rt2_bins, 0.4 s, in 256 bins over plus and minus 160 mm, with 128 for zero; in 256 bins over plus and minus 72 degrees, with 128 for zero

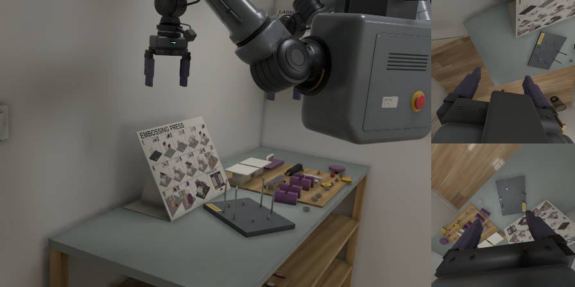R 386 -68 1265, 0 0 -100, 0 100 0, 94. L 432 315 1299, 0 0 -100, 0 -100 0, 94. Base. Camera -797 941 1459, 82 -53 -23, -53 -84 8

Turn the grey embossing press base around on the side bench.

0 128 128 128 128 128 128 0 128 128 128 128 128 128 0 150 105 141
